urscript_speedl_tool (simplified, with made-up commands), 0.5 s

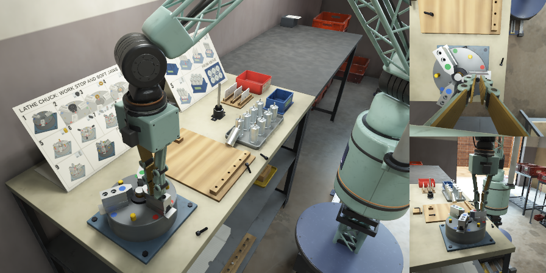R -121 546 537, 0 100 0, 76 0 -65, 11. Base. Camera 701, 0 58 81, 100 -1 0

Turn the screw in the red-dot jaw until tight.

speedl(in_tool([0.001, 0.000, 0.000, 0.00, 0.00, 0.46]), a=5)
rq_move(255)
set_base([0.000, 0.000, 0.000])
